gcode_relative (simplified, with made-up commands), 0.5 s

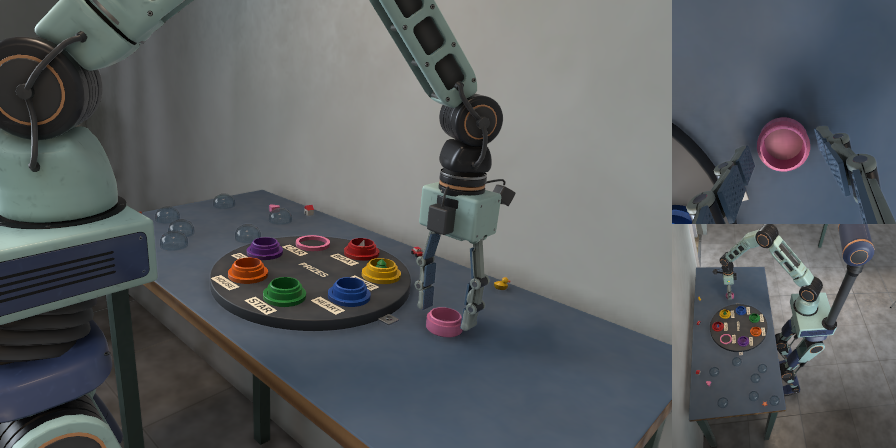R 468 -282 41, 0 0 -100, -2 -100 0, 68. Base. Camera -154 -673 412, 66 68 -33, 73 -69 4

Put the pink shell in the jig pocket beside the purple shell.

G91 G1 X-0.1 Y-0.4 Z-6.7 A0.0 B0.0 C0.0 S44.1
